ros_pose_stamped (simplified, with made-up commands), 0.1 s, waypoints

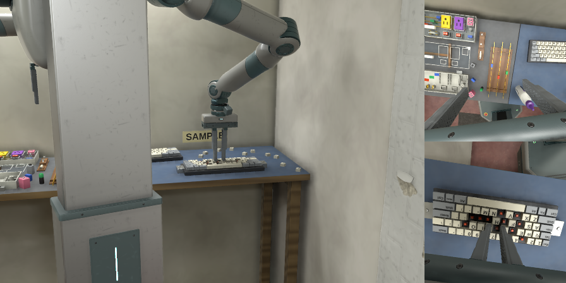R 368 -561 842, 0 0 -100, 26 96 0, 21. L 567 -17 1074, 0 0 -100, 0 -100 0, 128. Base. Camera -1197 267 1334, 87 -44 -24, -45 -89 0
right_pose: {position: {x: 0.3682, y: -0.5608, z: 0.8420}, orientation: {x: 0.132, y: 0.991, z: 0.000, w: 0.001}}
right_gripper: {position: 0.0205}
left_pose: {position: {x: 0.5671, y: -0.0167, z: 1.0737}, orientation: {x: -1.000, y: -0.001, z: 0.000, w: 0.000}}
left_gripper: {position: 0.1280}
base: {forward: 0.0000, left: 0.0000, turn_left: 0.000}

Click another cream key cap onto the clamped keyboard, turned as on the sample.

right_pose: {position: {x: 0.3683, y: -0.5612, z: 0.8437}, orientation: {x: 0.136, y: 0.991, z: 0.002, w: 0.001}}
right_gripper: {position: 0.0206}
left_pose: {position: {x: 0.5689, y: -0.0187, z: 1.0728}, orientation: {x: -1.000, y: -0.001, z: 0.001, w: 0.000}}
base: {forward: 0.0001, left: -0.0001, turn_left: 0.001}
